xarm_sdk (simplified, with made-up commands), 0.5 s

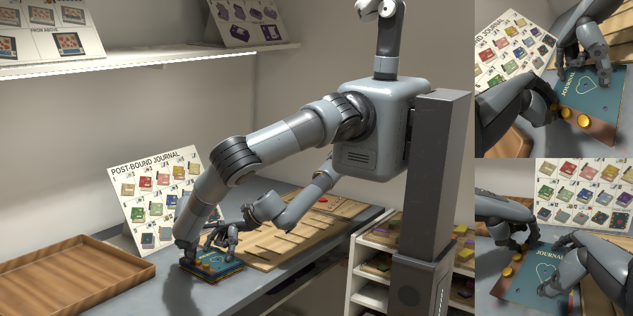R 449 182 46, 9 52 -85, 97 -23 -4, 53, tips 19 -2 124, 28 93 125, 6 44 74, -13 41 65. L 491 260 48, 3 -2 -100, -69 72 -4, 9, tips 9 -35 122, 25 -61 123, 6 -62 123, -13 -40 61. Base. Camera -515 1480 806, 55 -79 -27, -82 -58 3
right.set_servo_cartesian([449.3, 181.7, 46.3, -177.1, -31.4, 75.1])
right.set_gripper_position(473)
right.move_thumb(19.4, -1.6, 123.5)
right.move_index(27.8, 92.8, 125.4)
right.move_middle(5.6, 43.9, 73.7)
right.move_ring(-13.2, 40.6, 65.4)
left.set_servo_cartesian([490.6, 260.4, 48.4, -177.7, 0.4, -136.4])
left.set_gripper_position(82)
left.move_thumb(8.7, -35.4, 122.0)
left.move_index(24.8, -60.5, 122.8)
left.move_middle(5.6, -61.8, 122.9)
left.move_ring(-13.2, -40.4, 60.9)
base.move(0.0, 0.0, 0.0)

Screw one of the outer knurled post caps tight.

right.set_servo_cartesian([450.5, 181.0, 37.2, -177.2, -30.6, 74.9])
right.set_gripper_position(464)
right.move_thumb(16.5, -0.6, 123.5)
right.move_index(27.5, 92.9, 125.3)
right.move_middle(5.6, 43.9, 73.8)
right.move_ring(-13.2, 40.6, 65.5)
left.set_servo_cartesian([489.6, 262.6, 43.3, -177.0, -0.4, -200.9])
left.set_gripper_position(0)
left.move_thumb(14.9, -44.3, 120.2)
left.move_index(25.0, -59.5, 123.1)
left.move_middle(5.6, -60.2, 122.5)
left.move_ring(-13.3, -41.2, 58.2)
base.move(-0.1, 0.0, 0.0)
